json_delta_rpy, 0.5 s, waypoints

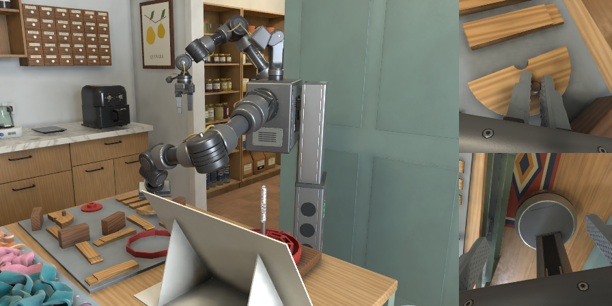R 454 -12 354, 0 0 -100, 0 -100 0, 110. L 423 372 50, 30 -60 -74, -89 -45 0, 12. Base. Camera -241 1643 563, 27 -94 -22, -96 -28 0

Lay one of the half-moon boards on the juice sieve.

{"right": {"position": {"x": -0.2, "y": 0.0, "z": 0.1}}, "left": {"position": {"x": -18.2, "y": 14.1, "z": 69.4}, "rotation": {"roll": 1.6, "pitch": 0.0, "yaw": -3.0}, "grip": 0.00}, "base": {"forward": -0.2, "left": 0.0, "turn_left": 0.0}}
